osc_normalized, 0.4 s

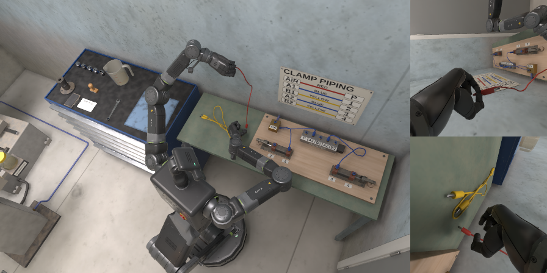R 528 70 45, 88 -5 -47, -2 99 -13, 11, tips 17 29 107, 18 66 108, 6 44 75, -10 40 66, -21 39 60. L 575 124 486, 72 -26 -64, 34 94 0, 0, tips 17 -38 108, 19 -51 108, 7 -45 63, -10 -43 56, -22 -42 51. Base. Camera -91 -534 1594, 25 42 -87, 66 -73 -16

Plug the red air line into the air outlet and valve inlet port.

[0.143, -0.012, -0.056, -0.011, -0.002, 0.007, 0.77, 0.000, 0.000, 0.000, 0.000, 0.000, 0.000, 0.000, 0.000, 0.000, 0.000, 0.000, 0.000, 0.000, 0.000, 0.000, 0.000, 0.000, 0.000, 0.000, 0.000, 0.000, 0.99, 0.000, 0.000, 0.000, 0.000, 0.000, 0.000, 0.000, 0.000, 0.000, 0.000, 0.000, 0.000, 0.000, 0.000, 0.000, 0.000, 0.000, 0.000]
